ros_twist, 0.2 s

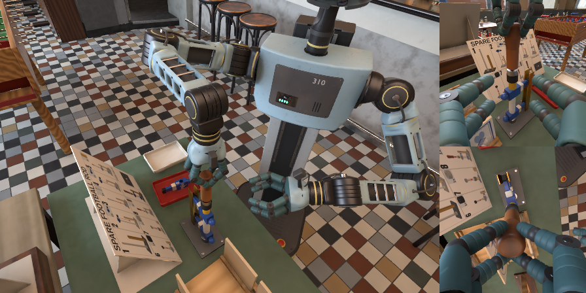R 484 -150 341, 4 2 -100, -69 73 -1, 9, tips 21 -13 128, 19 12 128, -19 4 126, -19 -7 127. L 445 -29 290, 28 -93 -24, -96 -29 0, 46, tips 19 31 131, 19 -31 131, -19 -31 131, -19 31 131. Base. Camera 844 24 847, -66 -26 -70, -40 92 3

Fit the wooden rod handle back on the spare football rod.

right_twist: {linear: {x: 0.002, y: -0.001, z: 0.039}, angular: {x: 0.00, y: 0.00, z: 0.00}}
right_gripper: {position: 0.000}
right_thumb: {thumb_x: 0.000, thumb_y: 0.000, thumb_z: 0.000}
right_index: {index_x: 0.000, index_y: 0.000, index_z: 0.000}
right_middle: {middle_x: 0.000, middle_y: 0.000, middle_z: 0.000}
right_ring: {ring_x: 0.000, ring_y: 0.000, ring_z: 0.000}
left_twist: {linear: {x: 0.002, y: -0.001, z: -0.001}, angular: {x: 0.00, y: 0.00, z: 0.00}}
left_gripper: {position: 0.046}
left_thumb: {thumb_x: 0.000, thumb_y: 0.000, thumb_z: 0.000}
left_index: {index_x: 0.000, index_y: 0.000, index_z: 0.000}
left_middle: {middle_x: 0.000, middle_y: 0.000, middle_z: 0.000}
left_ring: {ring_x: 0.000, ring_y: 0.000, ring_z: 0.000}
cmd_vel: {linear: {x: 0.000, y: 0.000}, angular: {z: 0.00}}
